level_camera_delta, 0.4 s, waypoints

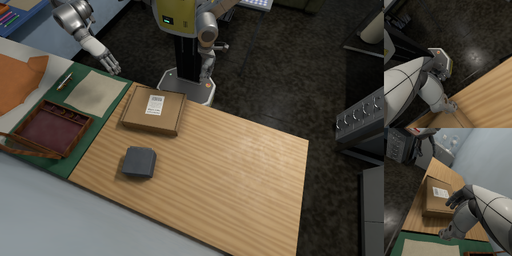R -372 628 609, 11 99 -9, 76 -14 -63, 65, tips 12 10 134, 25 92 135, 7 92 135, -12 92 131. L 68 648 571, -21 85 -49, -34 -53 -78, 68, tips 12 -9 134, 25 -93 136, 7 -93 135, -12 -94 131. Base. Camera 812, 1 90 43, 100 -1 0

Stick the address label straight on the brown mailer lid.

done
